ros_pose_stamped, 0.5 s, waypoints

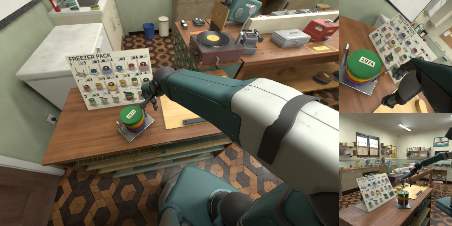R 267 460 984, 1 0 -100, 42 91 1, 58, tips 15 5 125, 21 76 126, 4 80 125. Base. Head 30 56. Camera 2 208 1421, 49 28 -83, 49 -87 0
pose: {position: {x: 0.2670, y: 0.4597, z: 0.9842}, orientation: {x: 0.216, y: 0.976, z: 0.001, w: 0.007}}
gripper: {position: 0.0578}
thumb: {thumb_x: 0.0154, thumb_y: 0.0053, thumb_z: 0.1248}
index: {index_x: 0.0207, index_y: 0.0762, index_z: 0.1257}
middle: {middle_x: 0.0045, middle_y: 0.0801, middle_z: 0.1255}
base: {forward: 0.0000, left: 0.0000, turn_left: 0.000}
head: {pan: 0.518, tilt: 0.976}

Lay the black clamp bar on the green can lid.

pose: {position: {x: 0.3374, y: 0.3644, z: 0.9575}, orientation: {x: 0.313, y: 0.950, z: -0.006, w: 0.016}}
gripper: {position: 0.0390}
thumb: {thumb_x: 0.0153, thumb_y: 0.0166, thumb_z: 0.1238}
index: {index_x: 0.0207, index_y: 0.0698, index_z: 0.1247}
middle: {middle_x: 0.0045, middle_y: 0.0718, middle_z: 0.1244}
base: {forward: 0.0000, left: 0.0001, turn_left: 0.000}
